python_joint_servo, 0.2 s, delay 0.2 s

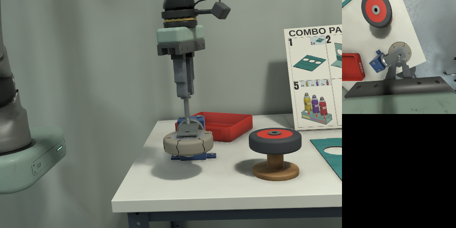R joints 65 42 71 94 -40 74 -143, 534 -158 177, 0 0 -100, -39 -92 0, 16. Torso joints 483. Camera 599 -936 304, -12 97 -22, 99 11 -8
arm.servo_j([1.126, 0.725, 1.241, 1.645, -0.706, 1.300, -2.501])
arm.gripper.move(0.016)
torso.move(0.483)

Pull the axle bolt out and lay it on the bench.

arm.servo_j([0.963, 0.779, 1.181, 1.563, -0.735, 1.308, -2.361])
arm.gripper.move(0.000)
